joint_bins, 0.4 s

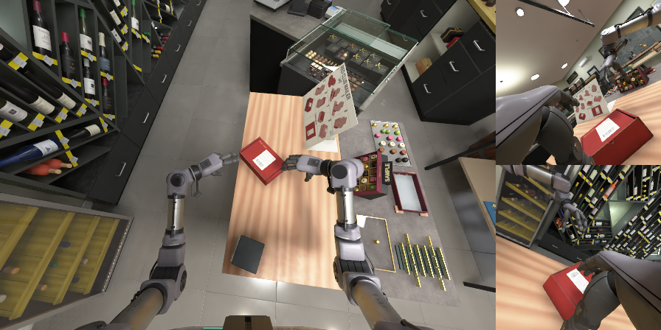R joints 9 16 107 58 -86 -50, 484 -211 1057, 9 19 -98, 44 87 21, 96, tips 16 -12 123, 26 106 124, 5 107 125, -16 106 121, -40 102 103. L joints 5 4 103 70 -65 -63, 514 84 1072, 34 -55 -76, -39 65 -65, 96, tips 15 12 123, 26 -105 124, 5 -106 125, -11 -40 66, -27 -38 59. Torso joints 658. Base. Head 0 66. Camera 219 0 1748, 41 0 -91, 0 -100 0

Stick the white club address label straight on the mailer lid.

done
